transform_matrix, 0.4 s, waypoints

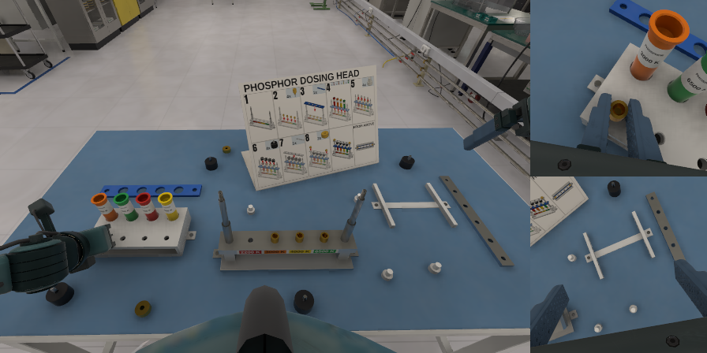R 432 -399 301, 49 -8 -87, -17 -99 0, 110. L 417 376 62, 67 25 -70, 35 -94 0, 17. Base. Head 0 45. Camera 110 0 549, 71 0 -70, 0 -100 0
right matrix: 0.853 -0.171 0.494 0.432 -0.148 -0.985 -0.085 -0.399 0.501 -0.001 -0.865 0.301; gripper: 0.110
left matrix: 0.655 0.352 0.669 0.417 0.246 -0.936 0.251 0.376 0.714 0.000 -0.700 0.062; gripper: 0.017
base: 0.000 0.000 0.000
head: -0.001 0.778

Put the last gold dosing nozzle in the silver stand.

right matrix: 0.853 -0.171 0.494 0.432 -0.148 -0.985 -0.085 -0.399 0.501 0.000 -0.865 0.301
left matrix: 0.657 0.351 0.667 0.417 0.248 -0.937 0.248 0.376 0.712 0.002 -0.702 0.069; gripper: 0.000
